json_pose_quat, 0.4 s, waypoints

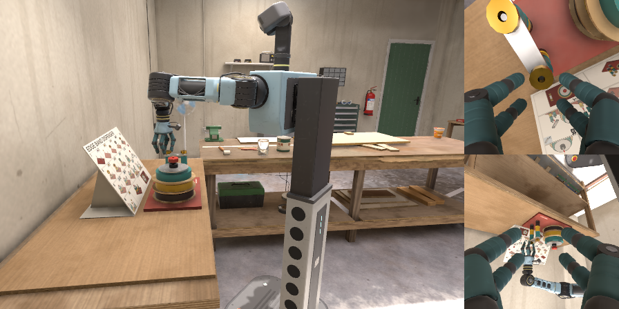R 389 -334 1166, 7 67 -74, -99 11 0, 46, tips 19 -31 131, 19 31 131, -19 30 131, -19 -31 131. L 537 196 1000, 0 0 -100, -26 97 1, 40, tips 19 28 131, 19 -28 131, -19 -27 131, -19 28 131. Base. Camera -480 1018 1322, 58 -77 -26, -80 -60 2
{"right": {"position": [0.389, -0.334, 1.166], "rotation": [0.266, -0.622, 0.696, 0.241], "gripper": 0.046, "thumb": [0.019, -0.031, 0.131], "index": [0.019, 0.031, 0.131], "middle": [-0.019, 0.030, 0.131], "ring": [-0.019, -0.031, 0.131]}, "left": {"position": [0.537, 0.196, 1.000], "rotation": [0.002, 0.131, -0.991, -0.003], "gripper": 0.040, "thumb": [0.019, 0.028, 0.131], "index": [0.019, -0.028, 0.131], "middle": [-0.019, -0.027, 0.131], "ring": [-0.019, 0.028, 0.131]}, "base": [0.000, 0.000, 0.000]}

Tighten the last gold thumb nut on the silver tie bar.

{"right": {"rotation": [0.265, -0.622, 0.696, 0.241], "middle": [-0.019, 0.030, 0.130]}, "left": {"position": [0.537, 0.195, 1.000], "rotation": [0.002, 0.115, -0.993, -0.003], "gripper": 0.015, "thumb": [0.019, 0.015, 0.131], "index": [0.019, -0.016, 0.131], "middle": [-0.019, -0.016, 0.131], "ring": [-0.019, 0.015, 0.131]}}
